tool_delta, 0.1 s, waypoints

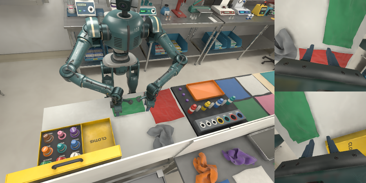R -31 867 507, 1 100 0, 20 0 -98, 42. L 179 867 563, 0 100 1, -19 -1 98, 42. Base. Camera 961, 10 77 63, 99 -13 0

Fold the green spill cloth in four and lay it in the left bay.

R503481503499501518500 L508502503499502518500 B500501500
